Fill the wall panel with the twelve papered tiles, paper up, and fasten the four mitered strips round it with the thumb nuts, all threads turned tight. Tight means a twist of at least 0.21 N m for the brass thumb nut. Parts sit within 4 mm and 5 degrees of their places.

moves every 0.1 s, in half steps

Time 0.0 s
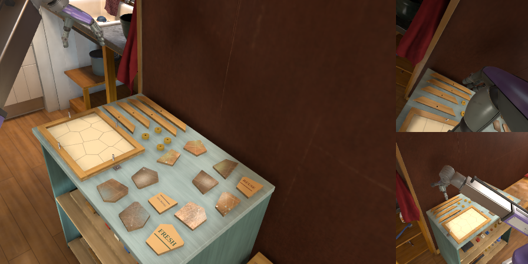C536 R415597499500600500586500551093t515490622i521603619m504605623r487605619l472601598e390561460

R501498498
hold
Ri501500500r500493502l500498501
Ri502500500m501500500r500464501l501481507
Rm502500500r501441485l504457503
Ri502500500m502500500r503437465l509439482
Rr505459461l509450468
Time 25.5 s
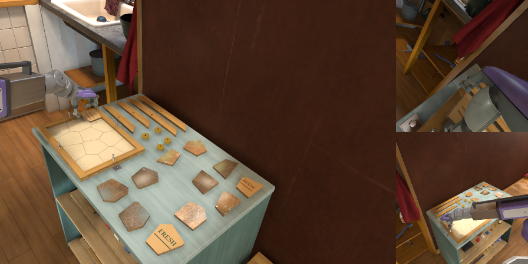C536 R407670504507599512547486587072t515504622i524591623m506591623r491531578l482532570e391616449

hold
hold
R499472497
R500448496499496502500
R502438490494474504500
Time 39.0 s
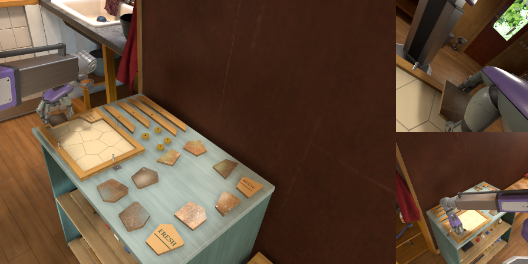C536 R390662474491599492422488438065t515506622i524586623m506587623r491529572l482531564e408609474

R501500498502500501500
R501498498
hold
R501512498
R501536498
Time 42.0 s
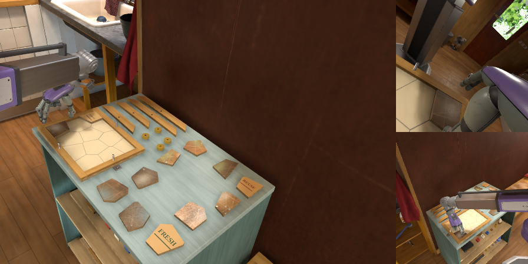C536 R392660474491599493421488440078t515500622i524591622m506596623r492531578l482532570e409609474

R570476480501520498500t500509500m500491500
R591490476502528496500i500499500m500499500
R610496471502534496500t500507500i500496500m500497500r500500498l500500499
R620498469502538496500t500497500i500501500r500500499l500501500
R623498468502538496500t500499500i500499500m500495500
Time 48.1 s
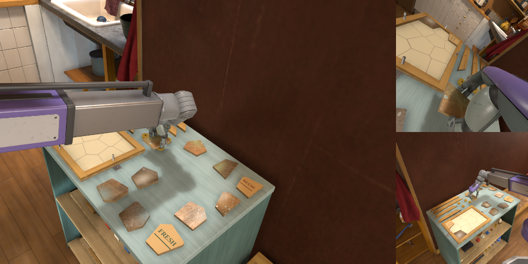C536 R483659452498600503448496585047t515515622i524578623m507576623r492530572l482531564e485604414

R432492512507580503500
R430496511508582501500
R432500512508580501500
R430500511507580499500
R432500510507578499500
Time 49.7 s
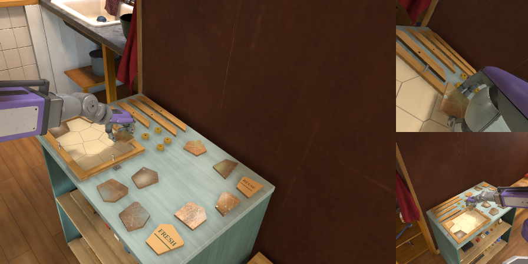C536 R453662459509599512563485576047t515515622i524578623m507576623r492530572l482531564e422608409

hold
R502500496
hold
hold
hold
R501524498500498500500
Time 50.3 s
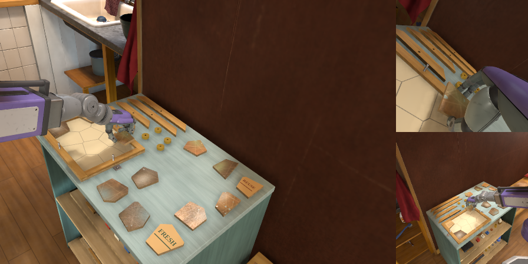C536 R453662459509599512563485576047t516514622i524578623m506576623r492530571l483531564e422608408

R503546499
R503548499500498500500
R503530499
R502514496
R503504497
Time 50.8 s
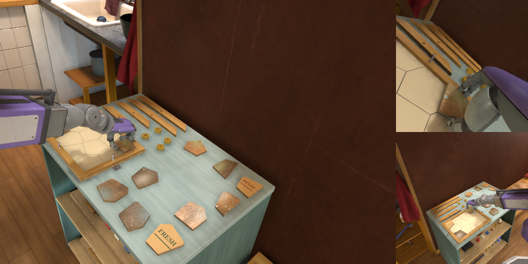C536 R454671459509599512562485577047t516514622i524578623m506576623r492530571l483531564e423616409

R502498496
hold
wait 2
Rt500503500i500499500m500499500r500500499
Rt500499500i500499500m500499500r500500499
Ri500501500m500501500r499500500
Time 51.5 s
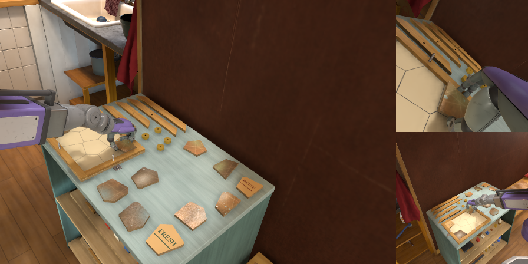C536 R454671458509599512562485577048t516514622i524578623m506576623r492530571l483531564e423616409

R501498498t500499500r499500500
R504498502i500502500m500502500r500500499
R506498502t500499500i500502500m500502500r500500499
R506498502t500496500i500506500m500506500r500500501l500500502
R504498502t500497500i500505500r500500502
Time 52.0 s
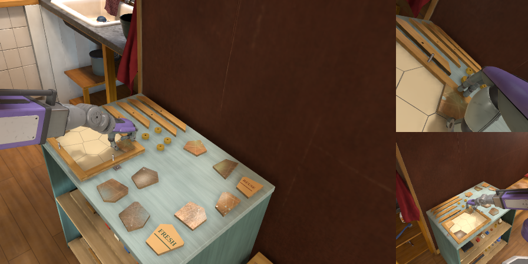C536 R455671459509599512562485577053t516512622i524581623m506579623r492530572l483531564e424616409

R501496498
R498494495i500501500m500502500r500501502l500501502
R498494495t500501500r500501502l500501502
Rt500502500i500499500r499501503l500501502
Rl500501502
Rr500501502l500501502
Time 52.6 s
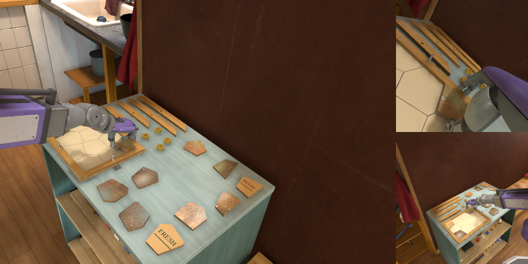C536 R454670459509599512562485577057t515512622i524583623m506583623r491531577l482532568e424615409

Rl500501502
R501486498t500496500i500504500m501505500r500500501l500501502
R501464498t500492499i500508499m501508499l500500502
R504446495498510499500t500489500i500510499m500511500
R513440490497528501500t500488500i500510498m500511500
R518450479497552503500t500489500i500510497m500511500
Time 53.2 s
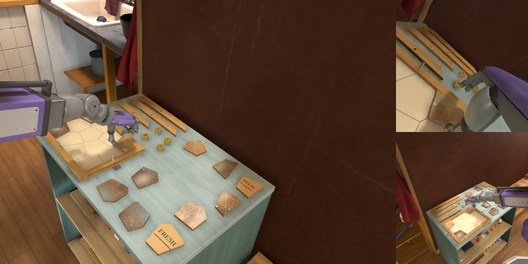C536 R455662458510599510568486572077t515501622i524593622m506594623r491531578l482532570e422608410

R519472460498572506500t500491500i500508498m500509500
R517490440498586506500
R510496426498590506500
R505498417498590506500
R503498412498590506500
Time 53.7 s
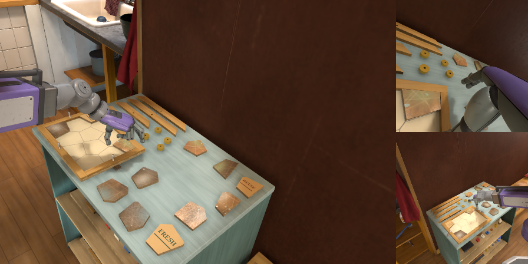C536 R459658444508600502599492512093t515492622i524601620m506603623r491531578l482532570e417603413

R505500408498590506500
R502500403499590508500
R500502400501586507500
R497506401501580507500
R495514411499570506500
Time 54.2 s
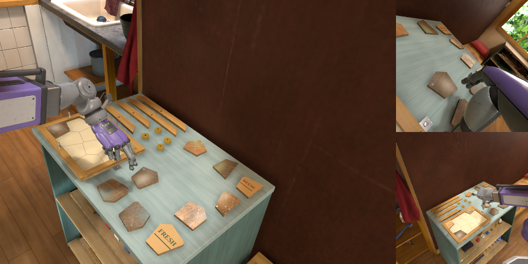C536 R459658420503600500582497443093t515492622i524601620m506603623r491531578l482532570e421602412

R494526423500560504500
R492534442501544503500
R493536460501528503500
R495528476499514502500
hold
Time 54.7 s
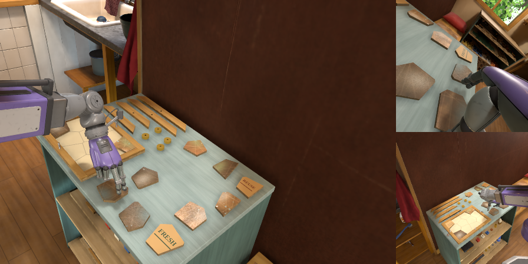C536 R457666408501600500558500419093t515492622i524601620m506603623r491531578l482532570e425607408

hold
R501498498
hold
R501504498
R501524498
R501546498
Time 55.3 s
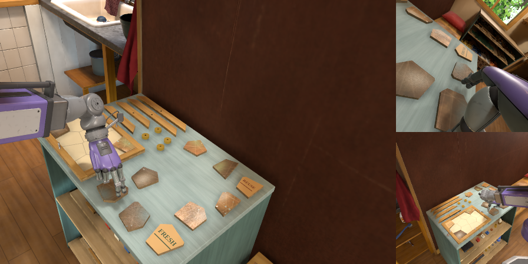C536 R457668407500600500558499419093t515492622i524601620m506603623r491531578l482532570e425609408

R501546498
R501530498
R499512497
hold
hold
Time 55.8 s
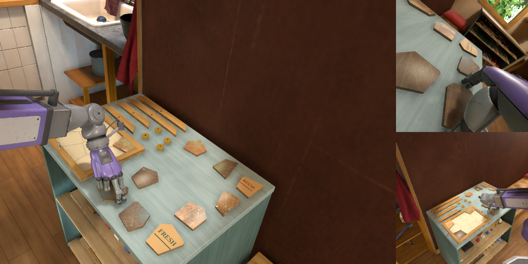C536 R457675407500600500558499419093t515492622i524601620m506603623r491531578l482532570e425615408

R501500498
hold
Rt500502500i500497501m500498500
Rt500504500i500496502m500496500
R501500498
Rt500505500i500495501m500496500
Rt500505500i500495501m500496500
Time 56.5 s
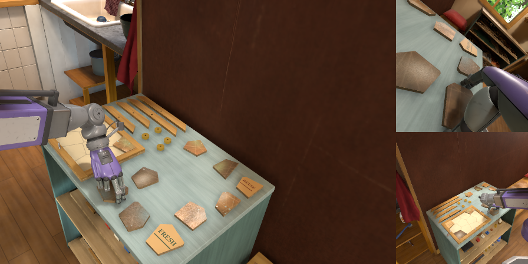C536 R457675407500600500558500419088t515494622i524596621m506599623r491531578l482532570e425615408

Rm500496500
Rt500505500m500496500
Rt500505500i500495501m500496500
Rt499500500i500492501m500501500
R501500498500500500500
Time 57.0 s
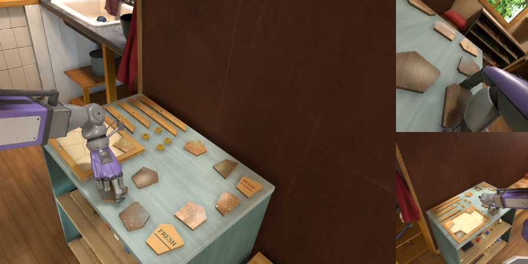C536 R457675407500600500558500419082t515497622i524590622m506596623r491531578l482532570e426615408

Rt500505501m500498500r500500498l501500500
Ri499496501r500499496l501500497
Rl501499496
Rm500499500r500499496
Rr500499496l501500497
hold
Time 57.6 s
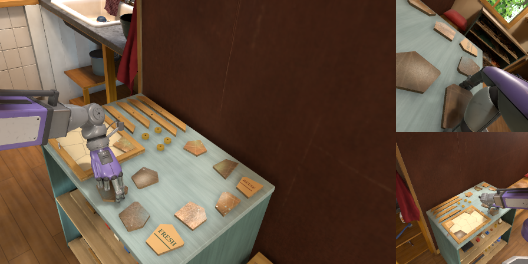C536 R457675407500600500558500419081t515496622i524590623m506595623r491530573l483531565e426615408

Rr500499496
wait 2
R501474498
R500446500
R494420508
R483414525501500503500
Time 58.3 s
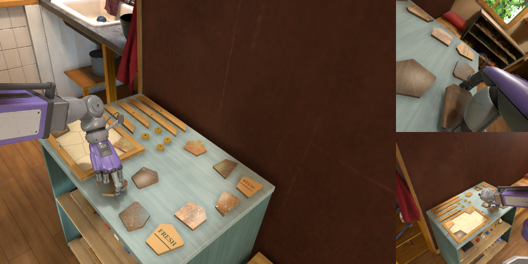C536 R457666408500600500558500419081t515496622i523590623m506595623r492529571l482531564e425608408

R461436560
R442470588504500502500
R429494609504500502500
R428500611503500503500
R428500611505500504500
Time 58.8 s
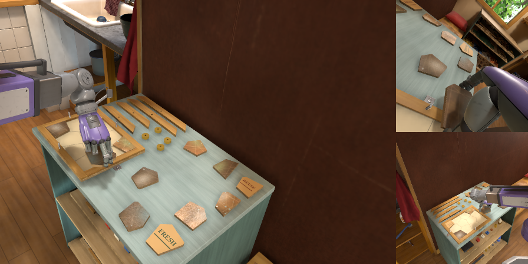C536 R443658429499600502558502419081t515496622i523590623m506595623r492529571l482531564e415601426

R428500611
R428498613505500504500t502507500r500500498l501500500
R429500615505500504500
R428500613
R429500609506498502500
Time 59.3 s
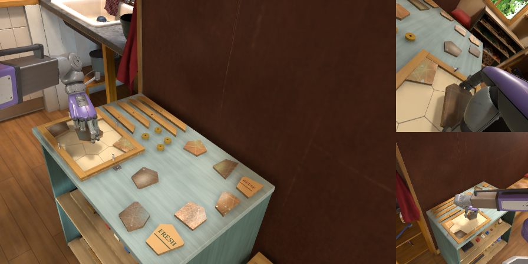C536 R425658457497600504558505419080t517498622i524590623m506595623r492529571l483531563e402601451

R433498606t499505500
R435498601505500504500
R442500588
R452504575505500504500
R467514551
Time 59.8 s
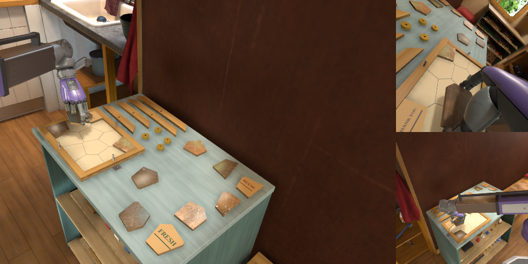C536 R410658481495600507558509419080t516498622i524590623m506596623r492529571l483531563e391601473

R480522531
R490518513
hold
hold
hold
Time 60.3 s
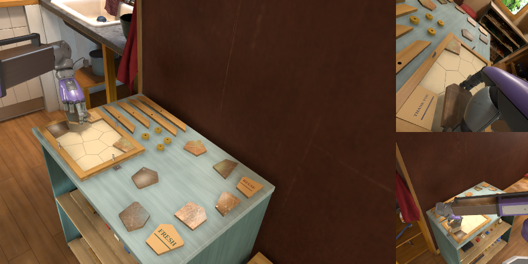C536 R407662485494600508558510419080t516498622i524590623m506596623r492529571l483531563e388604477

R501526498500498500500
R499550497500496500500t498505500i500495500
R499550497
R498530499
R497512501
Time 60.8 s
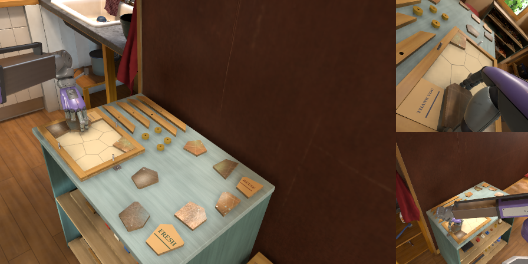C536 R407671485494600507560510420081t514498622i524591622m506596623r492529571l483531563e388611477

Rt501505500m500498500
R497498501
hold
hold
hold
Rt500503500i500496501r500500499
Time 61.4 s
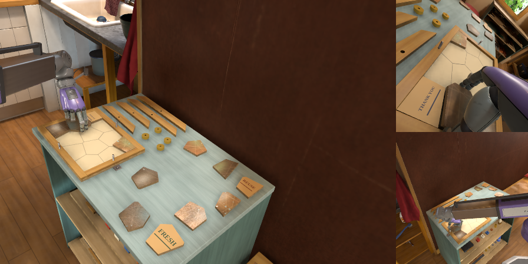C536 R406671486494600507560510420080t515498622i524591622m506596623r492529571l483531563e388612477

Rt500501500i500499500m500499500
Rt500499500i500501500m500501500r499500500
Rr499500500
R497498503t500499500i500501500m500501500r500500499
R492498508t500499500m500501500r500500499
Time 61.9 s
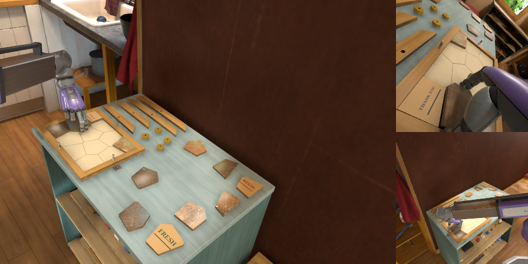C536 R406671486494600507560510420083t515497622i524593622m506597623r492529571l483531563e387612477

R492498509t500496500i500503500m500503500
R495498507t500494500i500506499m500506500r500500502l500500502
R498496499i500506498m500506500r500501503
R502494494t500499500i500506498m500505500l500500502
Rt500502500i500503499m500501500r500501503l500501502
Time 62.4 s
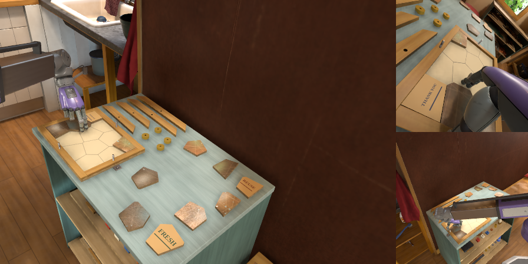C536 R405670487494600507560510420093t515491622i524601620m506605623r492530574l482531565e386612478

Rm500498500r500501503l500501502
R501496498m500497500r500501503l500501502
Rm500497500l500501505
hold
Ri500499500l500500503
R500494500t500501500i500501500m500498500
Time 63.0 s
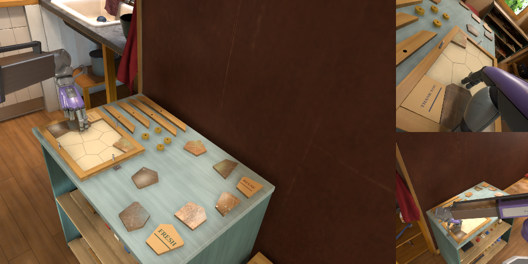C536 R405670487494600507560510420092t515494622i524601620m506602623r492532578l482532570e387611478

R501474498t500504500i500498501m500496500
R502452494501498498500m500496500
R517438475501482498500
R536442452500464500500i499500500
R558462425500444500500t500506501i500498501m500496501r500499498l500500499
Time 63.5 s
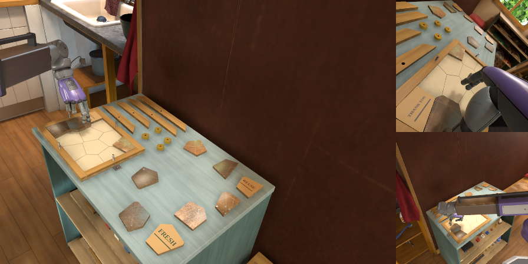C536 R410659481493600507572510431086t515497622i524599621m506597623r492531578l482532570e388602472

R573486412499428497500t500501500i500499500m500499500r499500500l500500501
R590498417499416497500t500502500m500499500l500500501
R601500437500410496500t499498499i500499500m500502499
R612500457500410496500
R622500465500410496500m500501500
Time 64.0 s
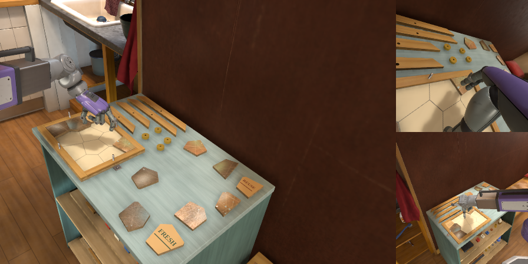C536 R434658465492600500600508496083t515499622i524597621m506597622r491532578l482532570e401600440

R622500459502416496500t500499500
R618500444502424496500
R607498428504430495500
R600498419503434497500
R594498408503438497500
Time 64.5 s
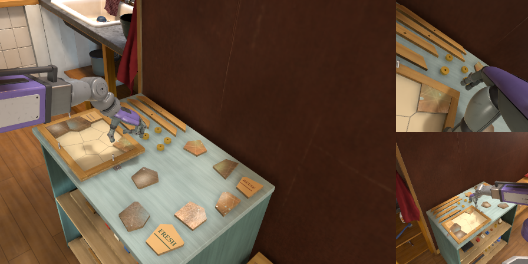C536 R461658449494600497582506556084t515498622i524597621m506597623r491532578l482532570e427600414

R589500403503440497500
R587500398502440496500
R583500398502442496500
R580498395501440498500
R575498395503440499500
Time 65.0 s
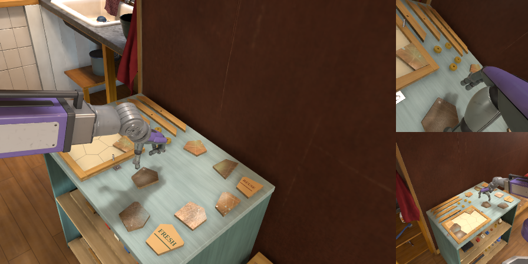C536 R482658424498600497545504589084t515498622i524597621m506597623r491532578l482532570e452601388

R571498391503438499500
R562500385501436498500
R549500380501434498500
R534500375501432498500
R508500375500432500500
